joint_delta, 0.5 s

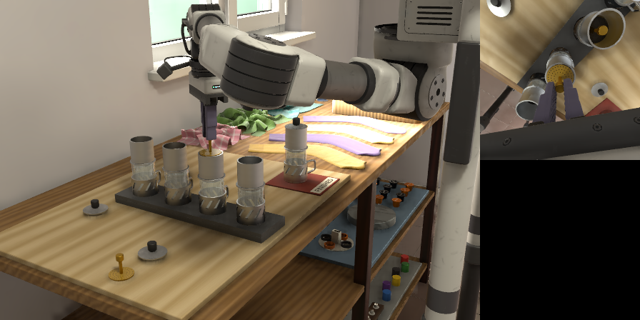R joints -77 101 78 124 74 94 78, 618 87 209, 1 0 -100, 80 -60 0, 13. Torso joints 641. Base. Camera -31 996 540, 50 -80 -33, -85 -53 -2

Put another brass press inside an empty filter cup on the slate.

R499469557520557467493515
